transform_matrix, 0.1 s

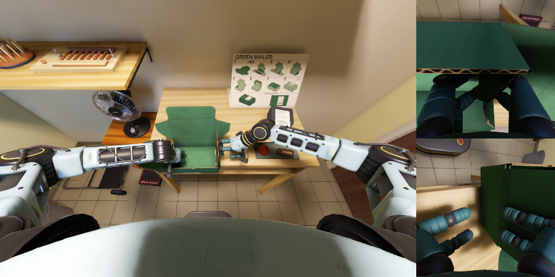R 411 -79 928, -1 54 -84, -1 84 54, 37, tips 19 -26 111, 19 27 111, -19 26 111, -19 -26 111. L 408 161 884, 32 1 -95, -1 100 0, 0, tips 21 3 130, 19 -13 130, -19 -7 128, -19 9 129. Base. Head 0 58. Camera 120 0 1523, 53 0 -85, 0 -100 0
right matrix: -1.000 -0.014 -0.014 0.411 -0.020 0.839 0.543 -0.079 0.004 0.544 -0.839 0.928; gripper: 0.037; thumb: 0.019 -0.026 0.111; index: 0.019 0.027 0.111; middle: -0.019 0.026 0.111; ring: -0.019 -0.026 0.111
left matrix: -0.946 -0.013 0.325 0.408 -0.012 1.000 0.007 0.161 -0.325 0.003 -0.946 0.884; gripper: 0.000; thumb: 0.021 0.003 0.130; index: 0.019 -0.013 0.130; middle: -0.019 -0.007 0.128; ring: -0.019 0.009 0.129
base: 0.000 0.000 0.000
head: 0.001 1.011

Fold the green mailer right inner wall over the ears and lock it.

right matrix: -1.000 -0.010 -0.004 0.412 -0.011 0.915 0.403 -0.044 -0.001 0.403 -0.915 0.939; thumb: 0.019 -0.027 0.110
left matrix: -0.942 -0.014 0.337 0.408 -0.014 1.000 0.004 0.160 -0.337 -0.001 -0.942 0.875; thumb: 0.022 -0.002 0.129; index: 0.019 0.001 0.124; middle: -0.019 0.002 0.124; ring: -0.019 -0.002 0.124
